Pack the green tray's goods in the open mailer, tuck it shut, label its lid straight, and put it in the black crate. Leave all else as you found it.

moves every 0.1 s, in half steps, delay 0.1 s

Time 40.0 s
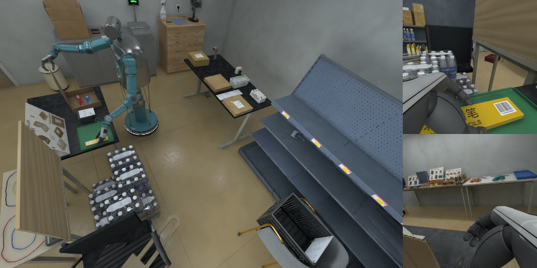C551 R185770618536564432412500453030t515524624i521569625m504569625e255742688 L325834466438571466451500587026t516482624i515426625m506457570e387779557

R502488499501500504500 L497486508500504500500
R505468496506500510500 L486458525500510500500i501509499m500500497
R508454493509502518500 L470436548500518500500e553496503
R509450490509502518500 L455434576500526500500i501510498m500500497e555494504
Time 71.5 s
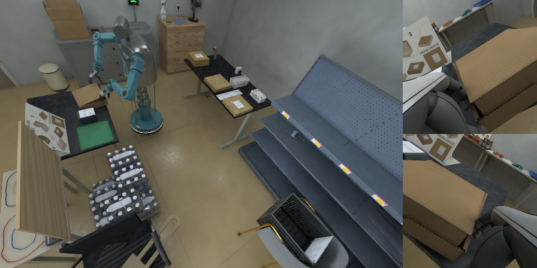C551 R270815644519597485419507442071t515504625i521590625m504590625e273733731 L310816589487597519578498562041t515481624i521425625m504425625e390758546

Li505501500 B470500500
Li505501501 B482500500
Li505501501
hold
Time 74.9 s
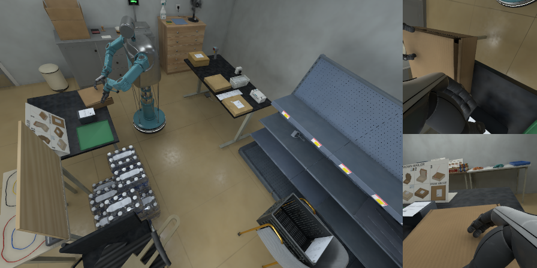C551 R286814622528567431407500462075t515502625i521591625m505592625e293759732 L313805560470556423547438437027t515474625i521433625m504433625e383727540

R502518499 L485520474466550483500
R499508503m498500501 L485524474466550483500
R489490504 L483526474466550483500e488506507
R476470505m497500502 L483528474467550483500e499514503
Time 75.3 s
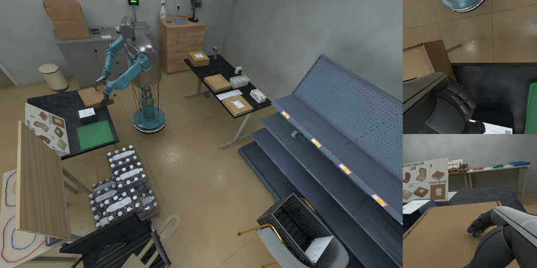C551 R286816622528566431407499462074t515502625i521591625m505591625e294760732 L308809553445540427512416446027t515474625i521433625m504433625e379726542

R466452507 L486530475467550483500e500518504
R462444508m501500500 L486530475467550483500e500520504
R462442506500498500500 L484530476465550482500e500524506
R464448508 L485530478467548483500e498520505
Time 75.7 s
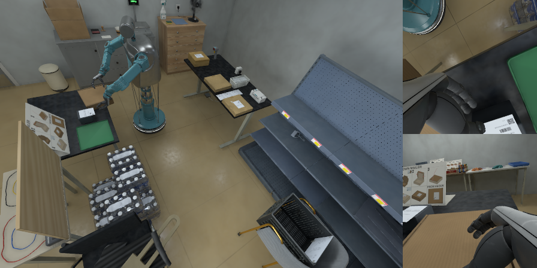C551 R280808623528567431407500462075t515502625i521591625m503592626e289753734 L305815549427533440487407465027t515474625i521433625m504433625e379729543

R478468504 L490518487480530488500e497510503
R493490503 Le498502501
L500500500500502500500
hold
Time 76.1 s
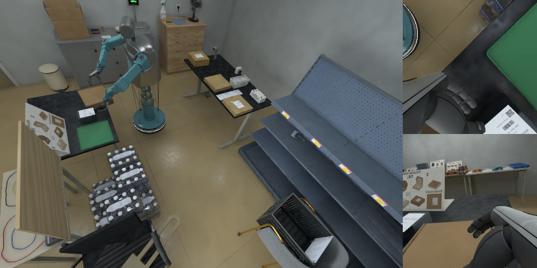C551 R275801624529567431408500461075t515502625i521591625m504592626e286747735 L302819547418531453473405485027t515474625i521433625m504433625e378731543

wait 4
R498500501
hold
hold
hold
R490502497t500504500i500494501m500495500 L488500485t500494500i500504500m500505500
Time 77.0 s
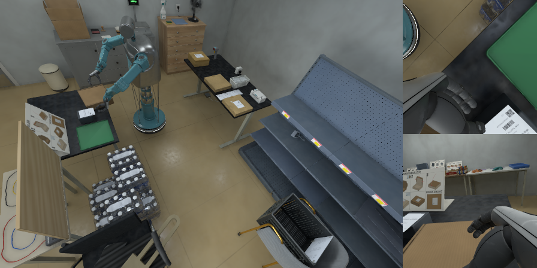C551 R275801624529567431408500461075t515502625i521591625m504592626e286747735 L302819547417531453473405484027t515474625i521433625m504433625e378731543

R479502495i500494501 L475500473498498501500
R474502493t500504500i500495500m500495500 L470500473t500494500i500504500m500505500
R474502493t500504500m500495500 L473500481t500495500i500504500m500505500
R476502492t500504500i500497500m500495500 L480500486t500495500i500504500m500505500
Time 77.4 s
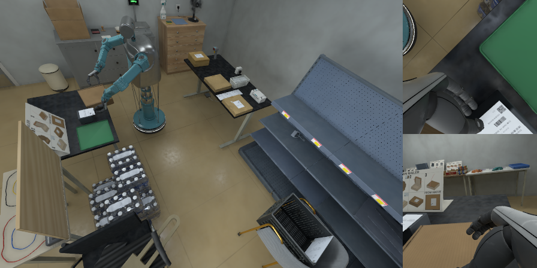C551 R271801623529567431408500461065t516506625i521585626m504586626e285746733 L298819542418531452473405485016t515468625i521437625m504438625e375731545

R476504494500498500500t500504500i500496500m500495500 L488500492t500495500i500504500m500505500
R474502495t500504500i500496500m500495500 L495500498t500495500i500504500m500505500
R474500493t500504500i500496500m500494500e489484483 Lt500495500i500504500m500505500
R476502492t500504500i500495500m500494500e491484482 Lt499495500i500505500m500505500e504506500
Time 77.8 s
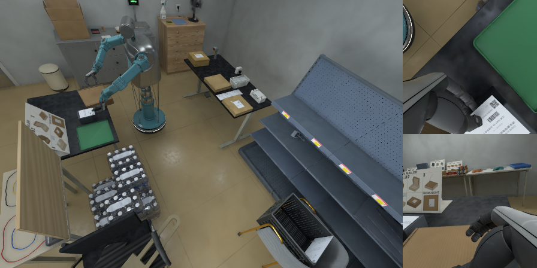C551 R266802622529567431408500460056t516510625i521581626m504581626e284745732 L295819540418531452473405485006t516463625i521441625m504443625e374731545

R476502494t500504500i500495500m500494500e492490486 Lt499496500i500505500m500505500
R484502498t499504500i500495500m500494500e497496493 Lt500499499i500505500
Rt500504500i500494500m500494500e499498496 Lt501491497i500504498m500503498
Rt500504500i500494500m500494500 Lt503475489i499512494m500507495
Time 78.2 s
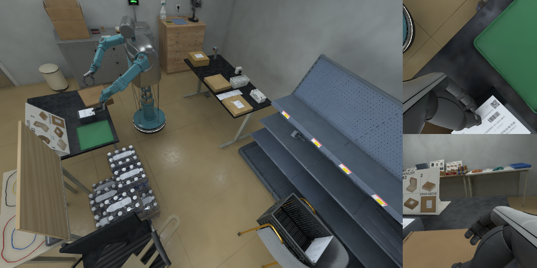C551 R262802621529567431408500460045t515515625i521576626m504573626e282742729 L295819541418531452473405485000t515461625i521447626m504447626e375732545

Rt500505500i500494500m500494500 Lt505463480i498520489m501511493
Rt500505500i500494500m500494500 Lt505461477i498523487m501514492
Rt500505500i500494500m500494500
Rt500505500i500494500m500494500 Lt505463478
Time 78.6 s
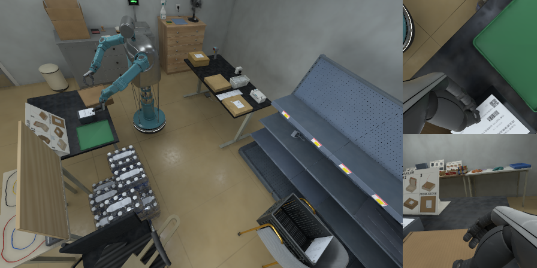C551 R261802621529567431408500460032t515520625i521568626m504565626e282742728 L295818540418530452474405485000t515457624i521448625m505448625e375732545

Rt500506500i500494500m500494500 L500498500
R497500497502498499500t500506500i500494500m500494500 L500482500
R493502494t500506500i500494500m500494500 L497464497
R491500493501498502500t500506500i500493500m500494500 L494454496
